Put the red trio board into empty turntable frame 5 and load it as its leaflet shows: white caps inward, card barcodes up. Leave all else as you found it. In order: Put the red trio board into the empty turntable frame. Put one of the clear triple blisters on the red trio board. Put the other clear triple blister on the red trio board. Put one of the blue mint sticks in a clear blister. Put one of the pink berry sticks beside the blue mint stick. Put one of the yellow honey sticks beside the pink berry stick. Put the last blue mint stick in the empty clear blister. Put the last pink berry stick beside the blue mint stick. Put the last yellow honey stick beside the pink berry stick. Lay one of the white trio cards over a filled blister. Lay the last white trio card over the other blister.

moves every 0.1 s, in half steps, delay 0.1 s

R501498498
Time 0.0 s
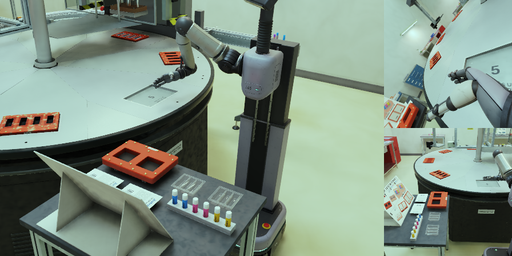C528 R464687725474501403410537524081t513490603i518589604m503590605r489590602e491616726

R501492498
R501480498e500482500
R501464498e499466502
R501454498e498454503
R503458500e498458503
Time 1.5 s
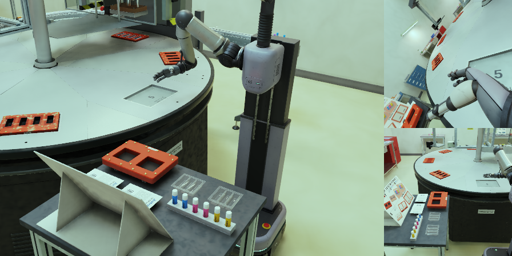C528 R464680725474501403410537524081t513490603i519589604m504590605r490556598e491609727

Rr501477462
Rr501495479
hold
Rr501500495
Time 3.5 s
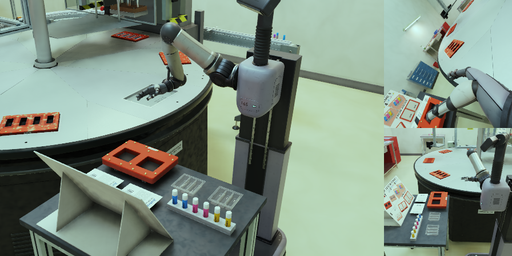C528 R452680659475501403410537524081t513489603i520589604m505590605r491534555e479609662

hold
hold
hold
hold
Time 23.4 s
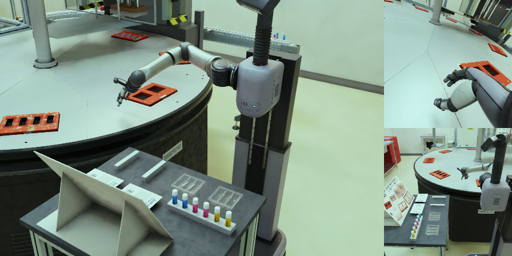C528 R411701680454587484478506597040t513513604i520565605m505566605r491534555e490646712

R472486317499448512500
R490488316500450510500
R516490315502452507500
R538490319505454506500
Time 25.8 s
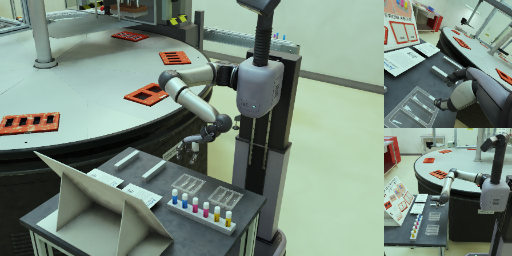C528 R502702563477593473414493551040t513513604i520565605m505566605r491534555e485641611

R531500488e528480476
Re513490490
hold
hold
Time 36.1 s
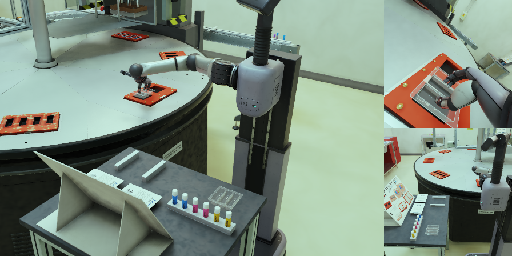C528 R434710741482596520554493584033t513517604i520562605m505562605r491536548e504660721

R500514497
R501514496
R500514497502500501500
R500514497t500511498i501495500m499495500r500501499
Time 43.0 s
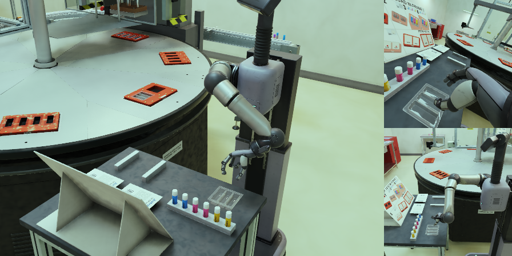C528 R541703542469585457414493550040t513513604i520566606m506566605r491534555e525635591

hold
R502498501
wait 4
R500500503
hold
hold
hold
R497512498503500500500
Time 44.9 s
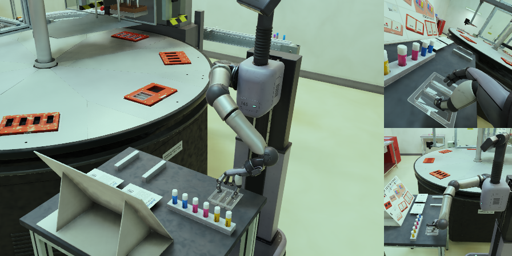C528 R537722537473590465413493549040t513513604i520566606m506566605r491534555e528648589

hold
hold
hold
hold
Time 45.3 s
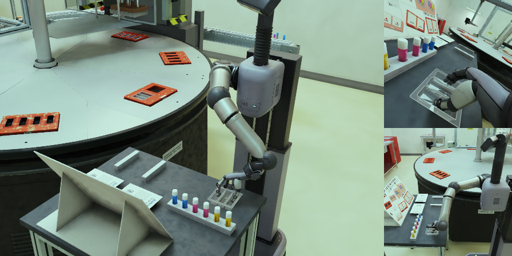C528 R537723537473590465413493549040t513513604i520566606m506566605r491534555e528650589

Rt500505500i500494500m500495500
Rm499500500
Ri500499500
Rt500501500i500498500m500499500
Rt500504499i499496499m500496499r500500499
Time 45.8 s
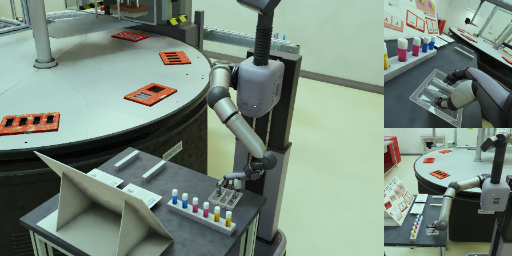C528 R537724537473590465413493549034t512516604i520563606m506563605r491534555e528650589

Rt501508499i499492499m500493499r500500497
Rt501510498
Rt501511498
Rt501512498r500500498
Rr500500498
Rt501511498r500500498
hold
Rr500501498
R500488500
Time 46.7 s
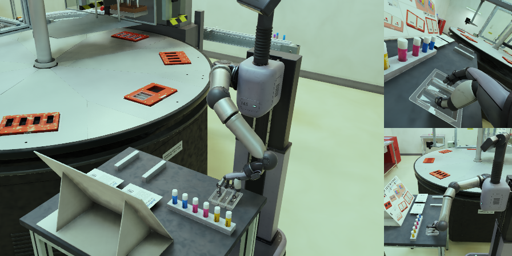C528 R537724537473590465413493549033t513517604i520562606m506562605r491534550e528650589

R500466500
R500432500r500501498
R499396502
R482378511
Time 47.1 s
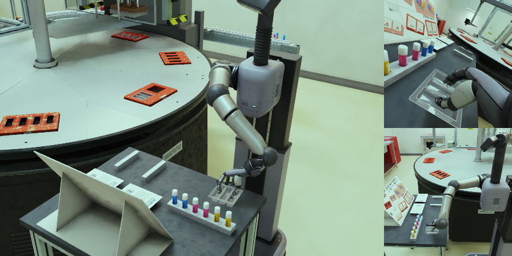C528 R537716537473590465413493549033t513517604i520562606m506562605r491536548e526644589

R449378525500498500500
R408402544500496500500e409400545
R371438559500494500500e392406562
R347468571500494500500
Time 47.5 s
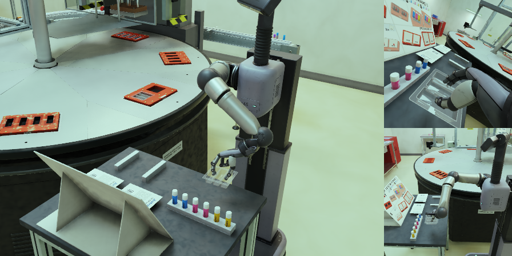C528 R526699542473590464412493547033t513517604i520562606m506562605r491536547e514629595

R335486577501494498500
R331492579501494498500
R333494580503492500500
R333494580502492501500
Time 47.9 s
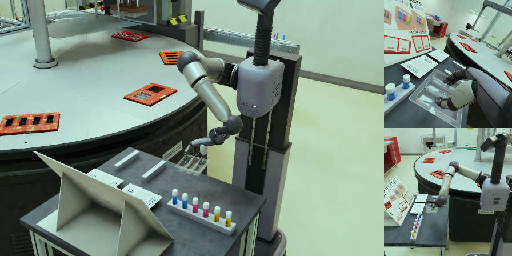C528 R499697554475590463410494544033t513517604i520562606m506562605r491536547e495621610

R333494580502492501500
R333494580500492500500
R334494579500494500500
R336496580500494500500
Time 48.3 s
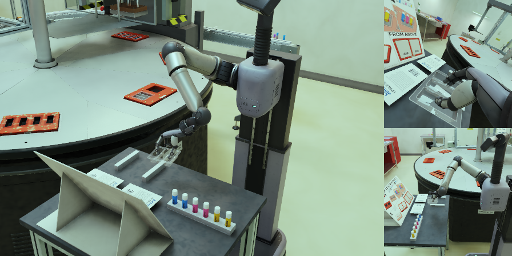C528 R473697566477590462408493540033t513517604i520562606m506562605r491536547e480618630

R336496583500494500500e443518640
R340496591e451528643
R346496600500500500500e462536641
R355496611502504501500e473542640
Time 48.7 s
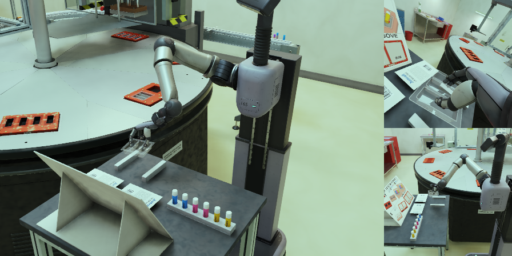C528 R447696579479590462407494537033t513517604i520562606m506562605r491536547e472621652

R365498621500510503500e482556641
R380500628500514503500e491574643
R398502631500518500500
R416502627500518500500
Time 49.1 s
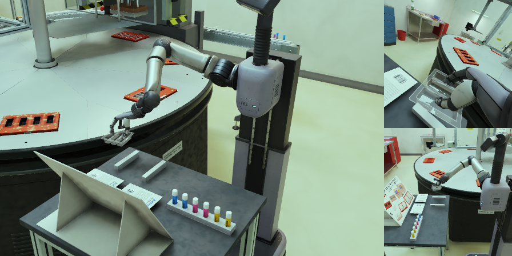C528 R426696599476590463410493543033t513517604i520562606m506562605r491536547e470631674

R442502604500516500500e517674615
R467506575500514500500e523688577
R483508557500512500500e527664545
R486504552502514501500
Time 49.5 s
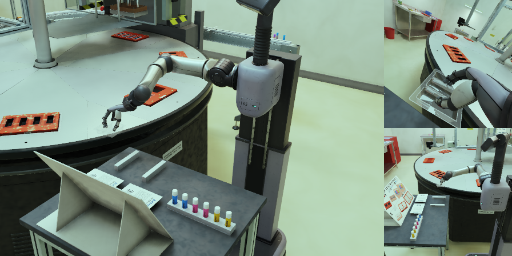C528 R418696613474590465413494550033t513517604i520562606m506562605r491536547e473657689

R485502554502514501500
R485500556502514501500e524544525
R482502574500516500500e531538533
R480502610500526500500
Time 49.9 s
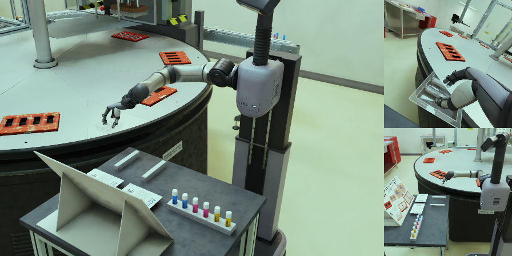C528 R415697622471590467417494556033t513517604i520562606m506562605r491536547e477667693

R481504646500536500500
R489506672502544501500
R502508681502548501500
R514508685502552501500e585560550
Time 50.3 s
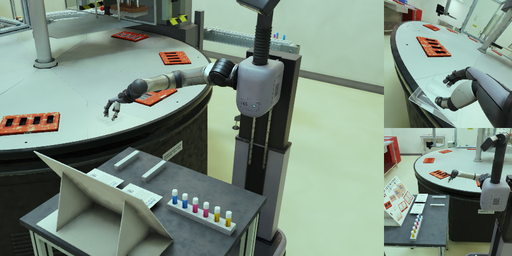C528 R412698646465590473430494571033t513517604i520562606m506562605r491536547e487677702

R525510684502554501500e585552546
R535510681502554501500e585544540
R542512678503556500500e583522546
R550512677503556500500e579486559
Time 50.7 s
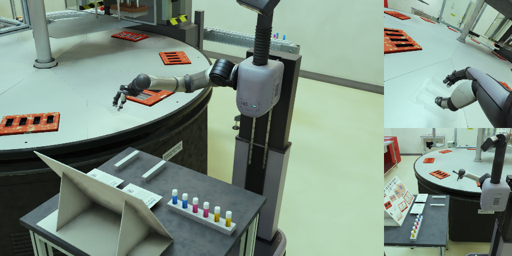C528 R416700676459590484453494588033t513517604i520562606m506562605r491536547e501684709

R555510673500556500500e576452569
R561510673502556501500e575426573
R565508671502558501500e573410569
R569508669503558500500t500511498e569400561
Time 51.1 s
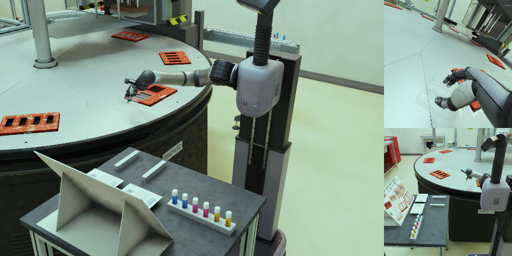C528 R425702704456590497482494598033t513517604i520562606m506562605r491536547e513676720

R570508667500558500500e563398549
R570508667500558500500e560412537
R570508664500556500500e550408527
R569508661502556501500e531390518
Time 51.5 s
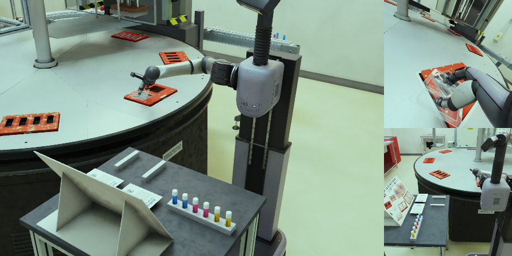C528 R436704731458590511513494599033t512517604i520562606m506562605r491536547e523661727

R565506653503554500500e514386508
R559506641503550500500e502398501
R551504623500542500500e489414494
R544504602500536500500e482432491
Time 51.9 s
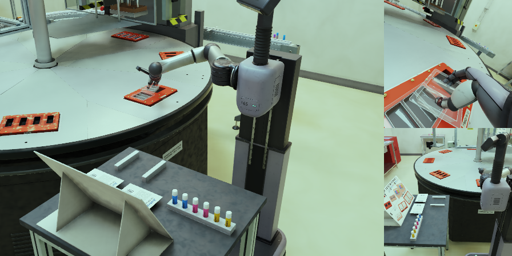C528 R446706754462590522539494592033t512517604i520562606m506562605r491536547e525645728

R536500579500528500500e480446490
R527500557502520501500e482462491
R518500536503514500500e483476492
R510498520
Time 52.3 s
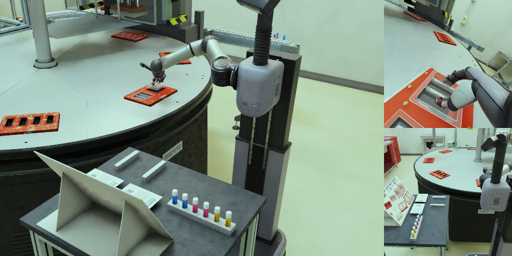C528 R450706766465590527551494586033t512517604i520562606m506562605r491536547e522637727

hold
hold
R501498498500500500500
hold
hold
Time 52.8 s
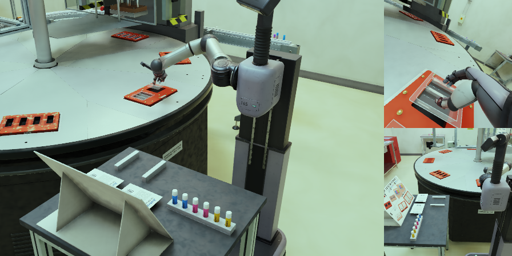C528 R451706767466590528552493585033t512517604i520562606m506562605r491536547e521637726

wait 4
R501498496
R500498493
hold
hold
R501496496
hold
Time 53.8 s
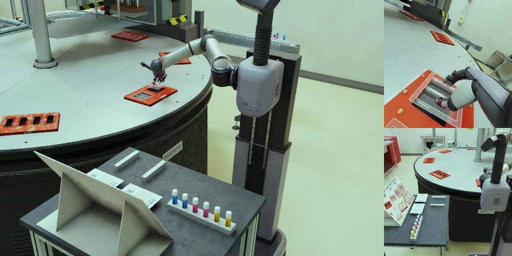C528 R451706767466590528552493585033t512517604i520562606m506562605r491536547e521637726

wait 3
R500502497
R498504499500504500500e484494495
R497506498e478490493
R497506498501506498500t502511498m499494498e476490492
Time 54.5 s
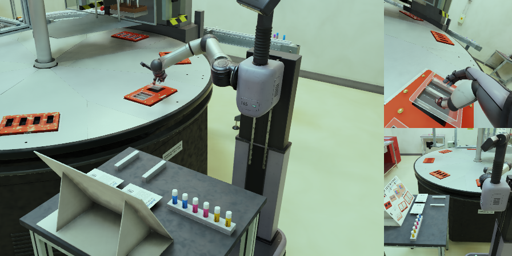C528 R451707767466590528553493585033t512517604i520562606m506562605r491536547e520636726

R498508499501506498500e478496493
R498508499501506498500
R498508499501506498500
R498508499501506498500
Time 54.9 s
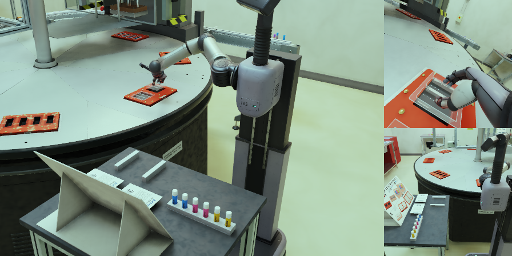C528 R450708767468590529555493583033t513517604i520562606m505562605r491536547e517635725

R498510499
R500512497
R500514497
R501514498
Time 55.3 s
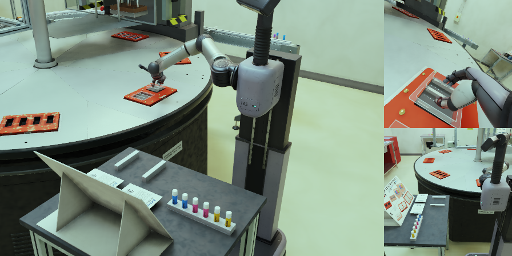C528 R450710767469590530557492582033t513516604i520562606m505562605r491536547e515637725

R501514498
R501514498
R501514496
R501514496t500511498m500495499
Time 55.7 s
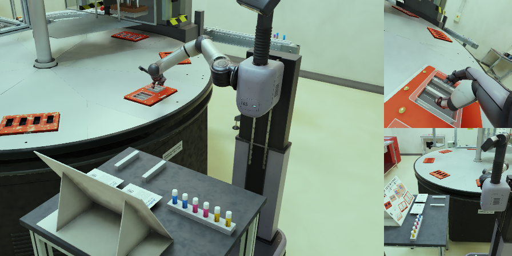C528 R450713767469590531557492582033t513516604i520562606m505562605r491536547e515638725

R501514496
R500512497
R500512497
hold
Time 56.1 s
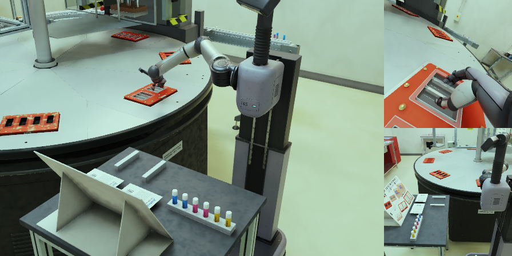C528 R450715767469590530557492582033t512517604i520562606m505562605r491536547e514639725

R501504498
hold
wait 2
Rt500510499
Rt500504499i500497499m500498499
